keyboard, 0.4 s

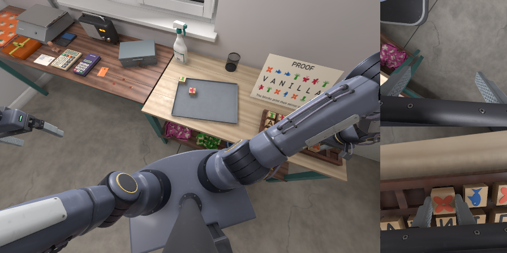R 613 659 188, -1 100 0, -93 -1 37, 36. L -478 415 146, 0 100 0, -97 0 -25, 110. Base. Head -14 66. Camera 709, 0 91 41, 100 0 0

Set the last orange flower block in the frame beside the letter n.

R> f11 z15
